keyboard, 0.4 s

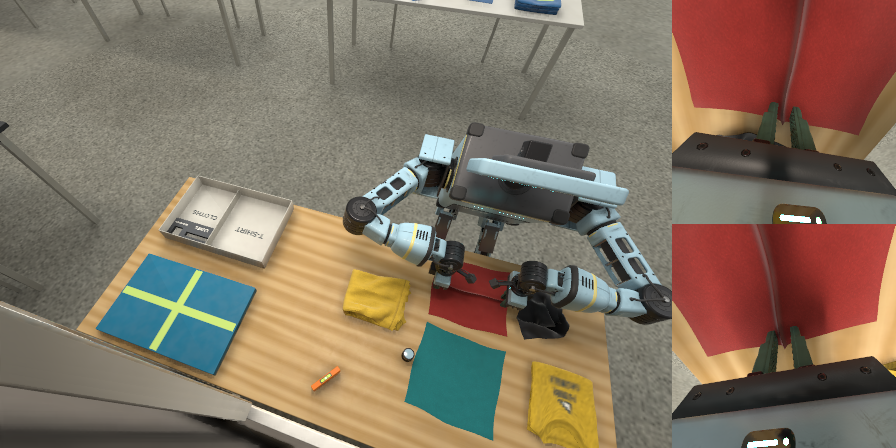R 342 1122 466, 2 100 -1, -32 0 -95, 19. L 563 1122 397, 0 100 0, 33 0 94, 18. Base. Camera 1136, -2 84 54, 100 2 0

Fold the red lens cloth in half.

R> x8 L> x7
